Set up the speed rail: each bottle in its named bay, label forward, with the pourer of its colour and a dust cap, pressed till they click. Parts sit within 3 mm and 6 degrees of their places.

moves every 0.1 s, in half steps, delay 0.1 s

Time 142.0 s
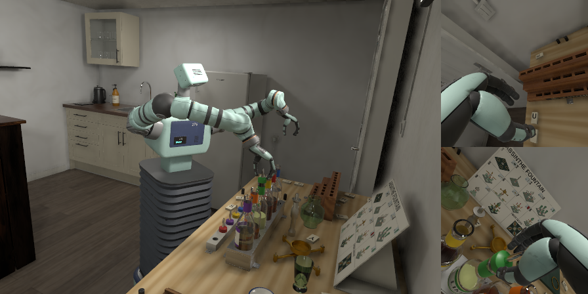C514 R546587504500600500591500458033t513517605i518562606m504563606e451530512 L596570618500600500403500476044t513489605i518432605m503432606e566546684

R496452500t500493500
R490440499
R476444496
R459460490498500501500
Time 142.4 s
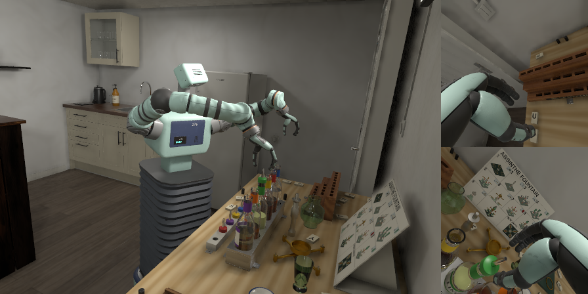C514 R544576504500600500591500458046t513510605i518568606m504569606e448525513 L596570618500600500403500476044t513489605i518432605m503432606e566546684

R443484490
R433510494
R435542497
R442568500e462510479
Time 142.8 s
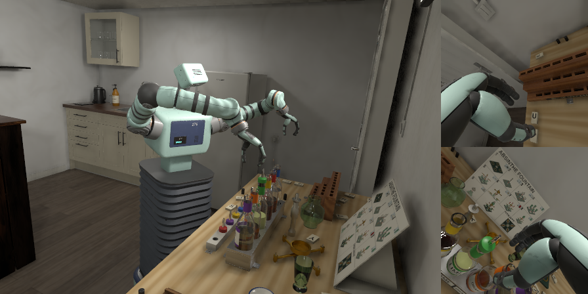C514 R532579502501600499591499458046t513510605i518569606m504569606e437523508 L596570618500600500403500476044t513489605i518432605m503432606e566546684

R450582502
R458590504
R462596502
R464596503
